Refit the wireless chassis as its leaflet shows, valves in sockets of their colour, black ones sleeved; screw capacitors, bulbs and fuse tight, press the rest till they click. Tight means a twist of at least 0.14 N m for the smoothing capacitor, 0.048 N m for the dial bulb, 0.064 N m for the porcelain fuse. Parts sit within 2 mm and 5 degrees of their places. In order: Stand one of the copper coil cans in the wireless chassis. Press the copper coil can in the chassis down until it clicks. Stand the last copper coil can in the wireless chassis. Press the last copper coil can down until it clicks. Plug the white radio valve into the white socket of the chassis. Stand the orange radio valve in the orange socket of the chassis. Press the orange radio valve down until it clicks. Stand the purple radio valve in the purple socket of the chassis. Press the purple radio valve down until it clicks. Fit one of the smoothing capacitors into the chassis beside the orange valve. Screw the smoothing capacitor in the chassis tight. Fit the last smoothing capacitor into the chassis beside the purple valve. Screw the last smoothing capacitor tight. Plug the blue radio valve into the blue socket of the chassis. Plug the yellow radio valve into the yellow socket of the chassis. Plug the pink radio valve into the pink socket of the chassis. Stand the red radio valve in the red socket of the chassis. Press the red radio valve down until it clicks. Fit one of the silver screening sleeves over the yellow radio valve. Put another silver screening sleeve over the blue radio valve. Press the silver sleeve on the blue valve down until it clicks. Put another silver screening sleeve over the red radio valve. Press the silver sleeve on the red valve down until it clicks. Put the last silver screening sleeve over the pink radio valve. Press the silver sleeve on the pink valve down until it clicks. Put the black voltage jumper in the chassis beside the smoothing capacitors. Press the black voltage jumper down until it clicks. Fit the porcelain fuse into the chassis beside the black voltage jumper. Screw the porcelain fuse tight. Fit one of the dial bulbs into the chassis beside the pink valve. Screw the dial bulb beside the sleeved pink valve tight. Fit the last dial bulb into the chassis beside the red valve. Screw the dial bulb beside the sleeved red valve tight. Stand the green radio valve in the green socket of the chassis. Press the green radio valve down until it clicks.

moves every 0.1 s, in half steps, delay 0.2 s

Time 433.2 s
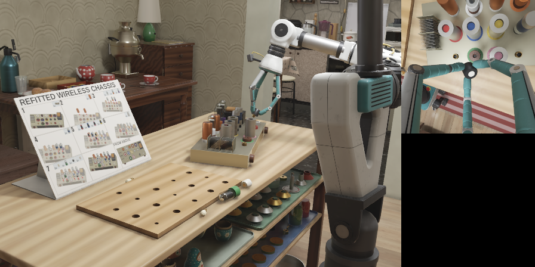C516 R554595671479598495571518568021t500486697i516507698m482509699e649546643

R502520644539490444500
R504530630533492454500
R504546603526494465500
R504566573519494476500t500503499
R502576545512496484500m515496496
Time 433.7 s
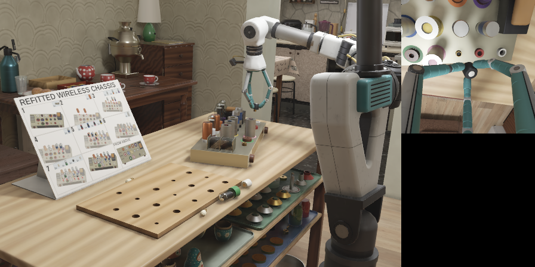C516 R556598702513597519567477571021t500487697i516508699m482509699e626541647

R503574521507496490500
R500556508
R500534500
R500516497503500500500
hold
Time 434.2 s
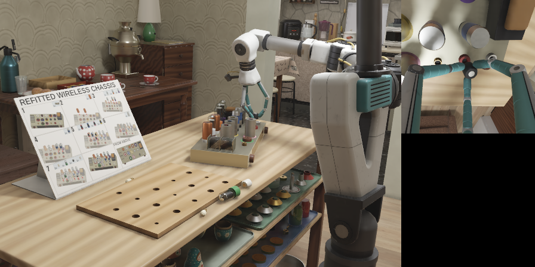C516 R557611708520595524564469571021t500486697i516508699m482509699e621545648

hold
Rm515497495
hold
R500506497
R500514497500500497500
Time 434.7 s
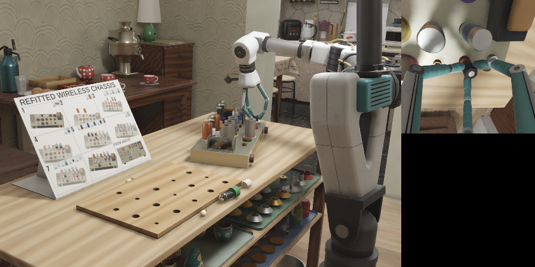C516 R557611708520595525564468570021t500486697i516508699m482509698e622545648

R500520497
R500522497m514496496
R500522497i485496495
R503518497
R501514496
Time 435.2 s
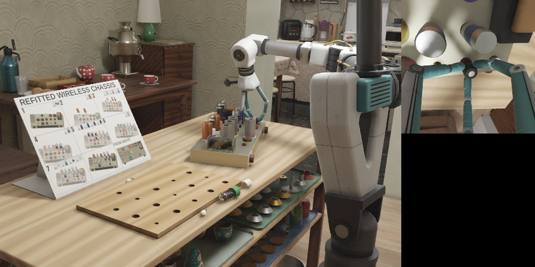C516 R557615708521595524563468570021t500486697i516508699m482509698e621546648

hold
R500502497
R500500497m515496496
hold
hold
